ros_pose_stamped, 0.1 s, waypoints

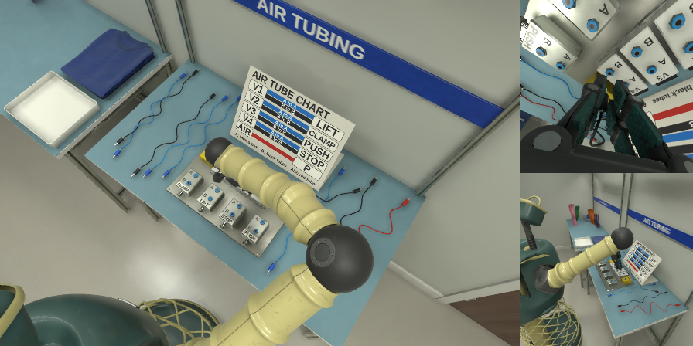R 670 -187 136, 10 -39 -91, 97 25 0, 13. Base. Camera 255 -377 1191, 40 17 -90, 38 -93 0
pose: {position: {x: 0.6701, y: -0.1867, z: 0.1363}, orientation: {x: 0.598, y: 0.774, z: -0.127, w: 0.164}}
gripper: {position: 0.0125}
base: {forward: 0.0000, left: 0.0000, turn_left: 0.000}

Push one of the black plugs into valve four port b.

pose: {position: {x: 0.6701, y: -0.1832, z: 0.1106}, orientation: {x: 0.598, y: 0.775, z: -0.127, w: 0.164}}
gripper: {position: 0.0003}
base: {forward: 0.0002, left: 0.0000, turn_left: 0.000}
